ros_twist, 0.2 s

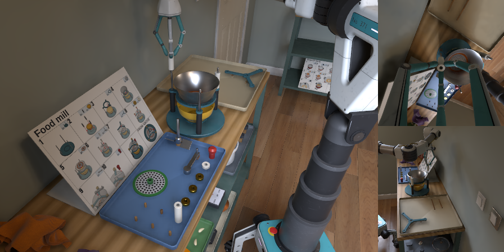R 510 -398 280, 0 0 -100, -85 53 0, 17, tips 0 -16 199, 13 8 199, -13 8 199. Base. Camera 574 624 717, -11 -79 -61, -99 13 1

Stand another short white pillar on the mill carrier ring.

twist: {linear: {x: -0.001, y: 0.001, z: -0.009}, angular: {x: 0.00, y: 0.00, z: 0.00}}
gripper: {position: 0.003}
thumb: {thumb_x: 0.000, thumb_y: 0.000, thumb_z: 0.000}
index: {index_x: 0.000, index_y: 0.000, index_z: 0.000}
middle: {middle_x: 0.000, middle_y: 0.000, middle_z: 0.000}
cmd_vel: {linear: {x: 0.000, y: 0.000}, angular: {z: 0.00}}
